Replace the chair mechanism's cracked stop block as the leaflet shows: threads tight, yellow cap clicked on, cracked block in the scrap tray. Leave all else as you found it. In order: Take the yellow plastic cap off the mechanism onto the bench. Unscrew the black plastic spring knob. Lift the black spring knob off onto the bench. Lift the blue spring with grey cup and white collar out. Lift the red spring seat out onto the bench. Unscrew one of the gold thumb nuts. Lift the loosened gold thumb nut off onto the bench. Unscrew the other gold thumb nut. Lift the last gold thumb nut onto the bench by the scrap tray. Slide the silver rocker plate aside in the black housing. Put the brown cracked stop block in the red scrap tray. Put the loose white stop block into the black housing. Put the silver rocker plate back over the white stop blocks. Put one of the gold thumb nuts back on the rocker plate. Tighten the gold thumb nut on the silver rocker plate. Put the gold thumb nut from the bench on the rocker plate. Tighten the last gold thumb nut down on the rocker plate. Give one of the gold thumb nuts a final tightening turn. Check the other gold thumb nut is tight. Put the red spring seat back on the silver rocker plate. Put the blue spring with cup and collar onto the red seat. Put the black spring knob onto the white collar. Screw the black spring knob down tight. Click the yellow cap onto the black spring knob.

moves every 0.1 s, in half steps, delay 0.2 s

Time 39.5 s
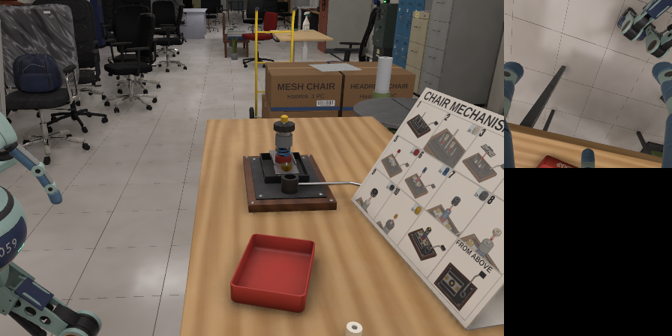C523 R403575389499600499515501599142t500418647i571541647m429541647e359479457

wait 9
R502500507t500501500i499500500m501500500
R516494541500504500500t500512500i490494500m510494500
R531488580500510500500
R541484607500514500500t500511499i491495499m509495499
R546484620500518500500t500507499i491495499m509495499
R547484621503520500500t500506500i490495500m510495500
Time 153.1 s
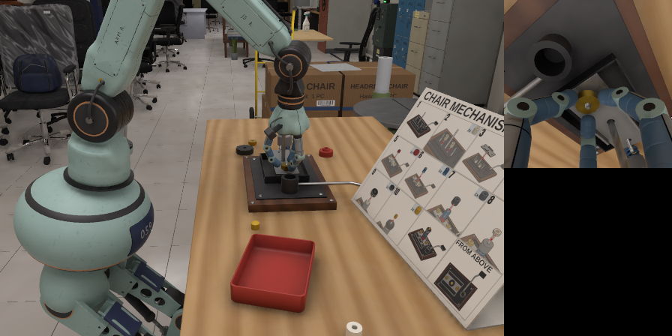C523 R521599489499599515464486592029t500478646i520511647m481511646e453484487

R501500499500614520500
R500500500500616520500
R500500500499616521500
R500500500499616521500
R500500500497614520500
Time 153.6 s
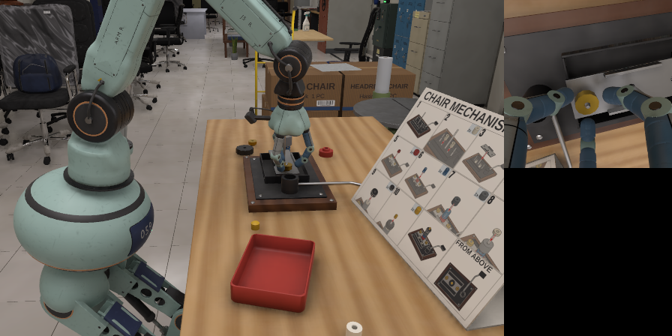C523 R521599489499599517566488574037t500474647i523514647m477513646e453484486

R500500500497614520500
R500500500500614520500
R500500500500614520500
R500500500499614521500
R500500500497614520500
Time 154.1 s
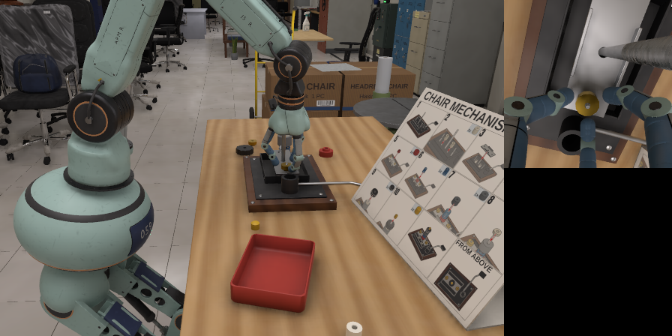C523 R521599489499599517597505476037t500474647i523514647m477513646e453484486

R500500500497616520500
R500500500500614520500
R500500500500616520500
R500500500497616520500
R499500501497614520500
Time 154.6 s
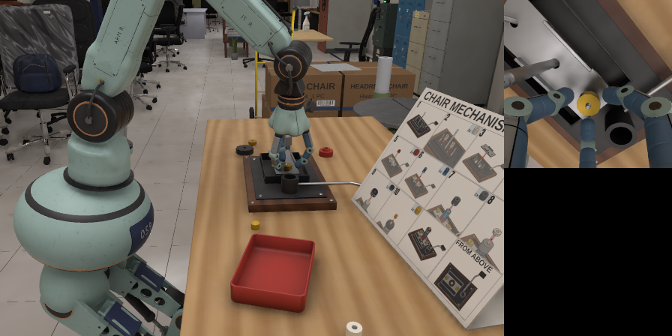C523 R521599489499599517524517404037t500474647i523514647m477513646e453484486

R500500500499614521500
R500500500500614520500
R500500500497616520500
R500502500497616520500
R500504500499608518500
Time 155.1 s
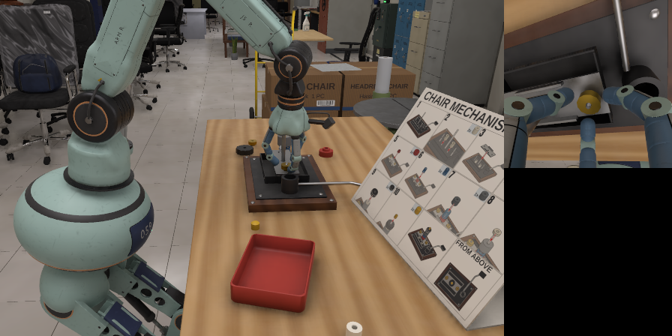C523 R521599489499599517425510434037t500474647i523514647m477513646e453484486

R500502500500568511500
R500500500
hold
hold
R500504500t500506500i495497500m504498501
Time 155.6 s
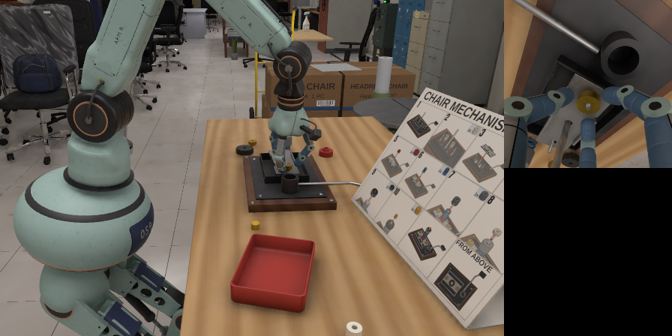C523 R521599489499599517400501491037t500474647i523514647m477513646e453484486

R499506501499498501500
R500504503492496500500t500506499i494497499m504498500
R500500503484496499500t500506499i494497499m505497499
R500498503489492497500t500505500i495497500m505497500
R499500501496482499500t500499500i499499500m505497500
R499500499499446496500t500503498i496497497m503498498
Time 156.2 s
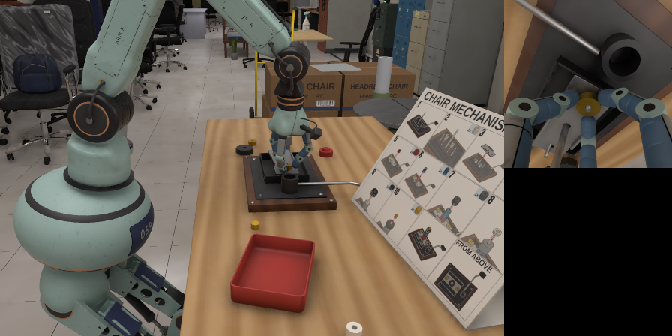C523 R521600489499599511401500489025t500480647i518511647m481511647e453484487

R500500500500408492500t500508496i490493494m509495495
R500500500501388487500t500513494i485490492m514493492
R500500500503384489500t500514494i484489491m516492491
R500498500501386490500
R501498501500386489500i485488491m515493492
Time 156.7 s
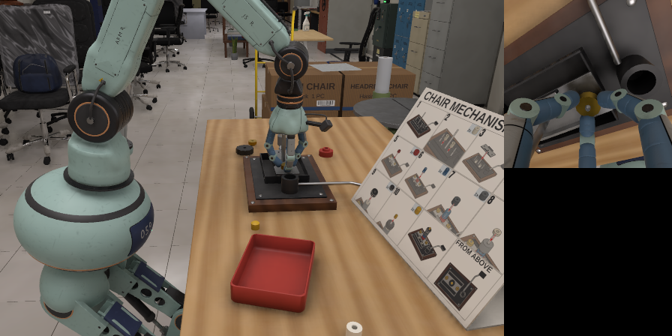C523 R521600489500600508425505434022t500481646i516511646m483509646e453484488

R501498501501386487500i486488491
R500498500503384489500
R500498500501384490500
R501498501500386489500
R500498503503384489500
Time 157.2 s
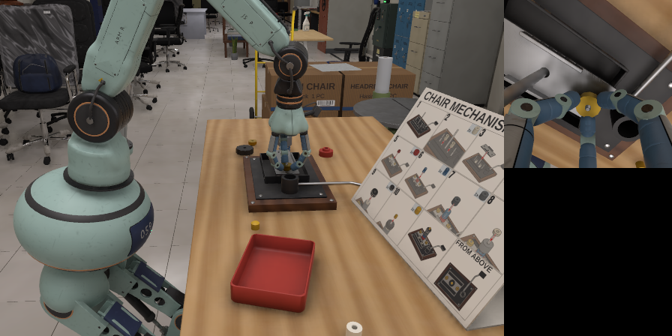C523 R521600489500600509523508403021t500482646i516511646m484509646e453484488

R500498503503384489500
R500500503501384490500i486486491
R499500501500384489500
R499500501503386489500
R499500501503386489500
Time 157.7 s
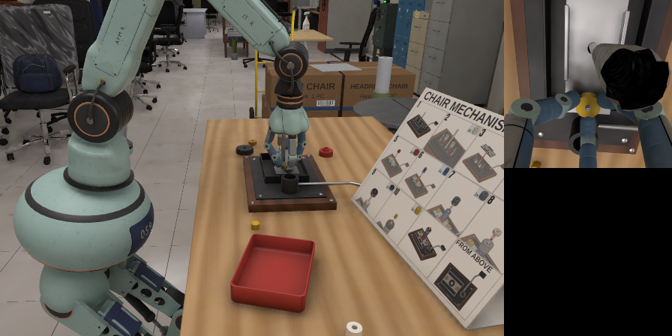C523 R521600489499600508597503475021t500482646i516511646m484509646e453484488

R499500501501384490500
R499500501501386490500
R499500501501384490500
R499500501503382489500
R497500503503384489500
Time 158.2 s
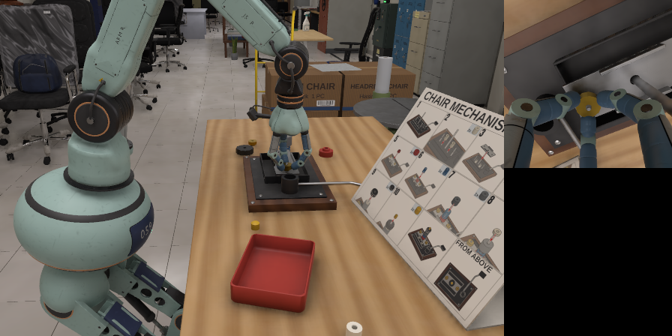C523 R521600489499600508569494573021t500482646i516510647m484509646e453484488

R499500501501384490500
R499500501501386490500
R499500501501384490500
R497500500503384489500
R497500500501392490500
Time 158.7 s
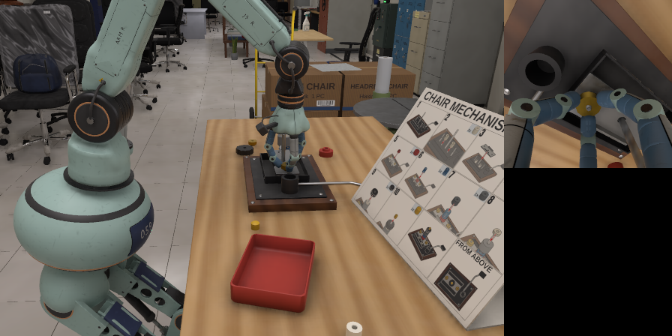C523 R521600489499600508468492594021t500482646i516510647m484510646e453484488

R497500500501432493500
hold
R500500500500496500500
hold
hold
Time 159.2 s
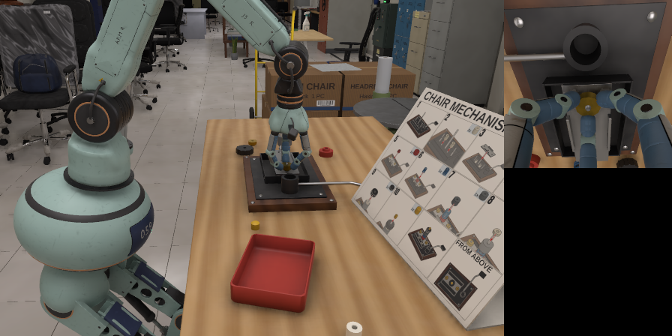C523 R521600489500600509412496548021t500482646i516510647m484509646e453484488

R499500499503504500500t500510496i489490493m511494495
R499498499507512501500t500503499i496496498m504498498
R499496499509552508500t500499500i501501500m499500500
R499496499509594514500t500497500i503502500m497501500
R499496499506612517500t500496500i504503500m495502500
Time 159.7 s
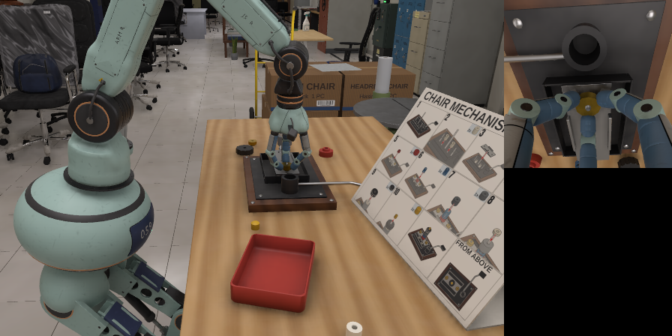C523 R521600489500599510414494550022t500481646i517510647m483510646e453484487

R499496499505614518500t500495500i505503500m495503500
R500498500502616518500t500495499
R501500499500616520500t500497500
R500500500500614520500t500499500
R500500500499614521500
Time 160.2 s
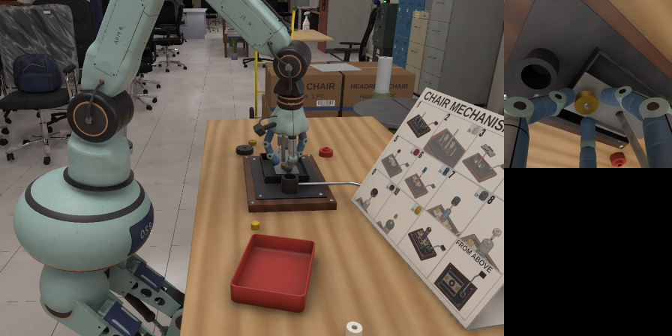C523 R520599489499599516495484599034t500475647i522513647m478513646e453484486

R500500500499616521500
R500500500499614518500
R500500500499614518500
R500500500499614521500
R500500500499616521500
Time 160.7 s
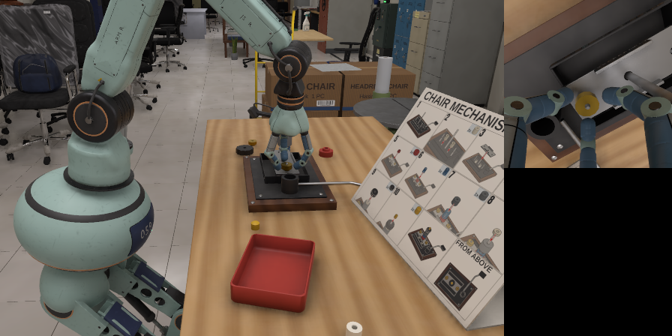C523 R521599489499599516586492550036t500474647i523513647m478513646e453484486

R500500500500614520500
R500500500500614520500
R500500500499614521500
R500500500497616520500
R500500500497616520500
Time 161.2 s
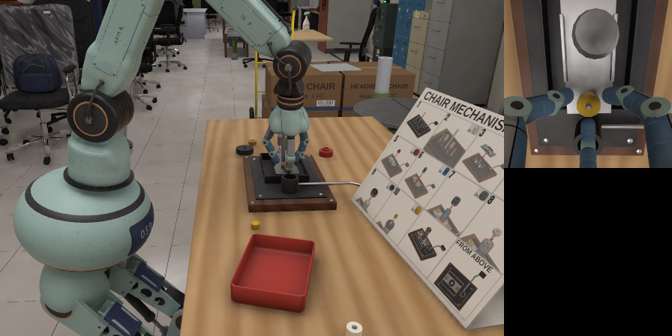C523 R521599489499599517585510448036t500474647i523513647m478513646e453484486

R500500500499616521500
R500500500499614521500
R500500500499614518500
R500500500499616518500
R500500500499616521500
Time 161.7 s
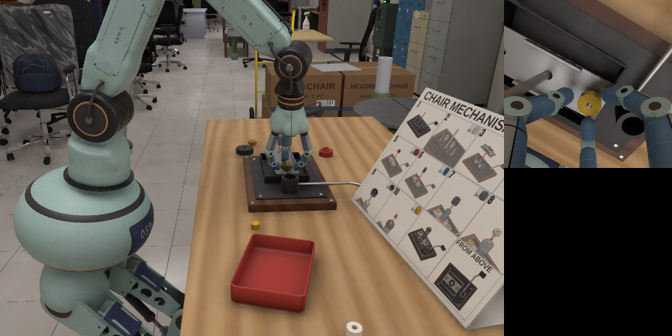C523 R521599489498599516492516402036t500474647i523513647m478513646e453484486

R500500500499614521500
R500502500497614520500
R500504500499606518500
R500502500499568513500
hold
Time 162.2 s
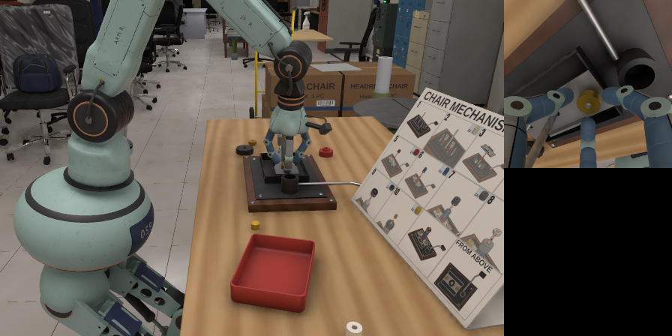C523 R521599489499599517408505462036t500474647i523513647m478513646e453484486

hold
hold
R500504500t500505500i495497500m504498500
R501506501499498499500
R500504503491496497500t500505500i495497500m504497500
